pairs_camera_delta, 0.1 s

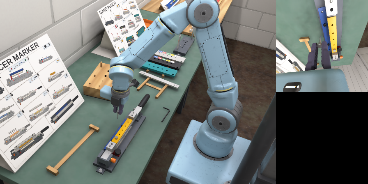R -73 73 1091, -8 78 62, 91 32 -28, 10. Base. Camera 1717, 9 -78 -62

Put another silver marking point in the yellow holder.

position x=+6 y=+33 z=-32 rotation rx=-0.2 ry=-0.2 rz=-0.2 grip=-10 | base forward=+0 left=+0 turn_left=+0.0
